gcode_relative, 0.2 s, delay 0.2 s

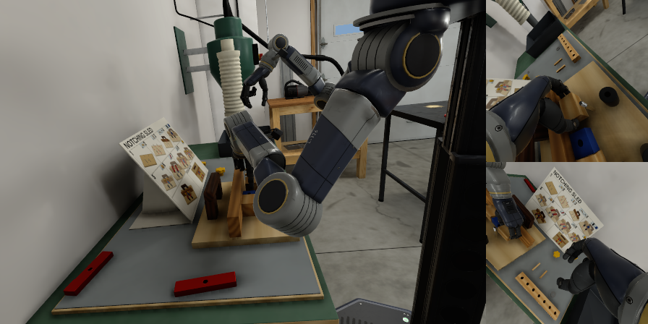R 503 -219 296, 0 0 -100, 77 64 0, 42, tips 15 18 124, 23 75 125, 6 75 125, -10 40 66, -22 39 60. L 449 19 80, 1 0 -100, -38 93 0, 52, tips 15 -11 124, 24 -79 125, 6 -78 126, -10 -43 56, -22 -42 51. Base. Camera 131 722 417, 41 -85 -33, -91 -40 -11

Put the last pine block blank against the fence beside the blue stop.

T1 G91 G1 X0.0 Y0.0 Z0.0 A0.0 B0.0 C0.0 S42.3
T2 G91 G1 X3.9 Y0.4 Z-2.3 A0.0 B-0.6 C-0.2 S37.2
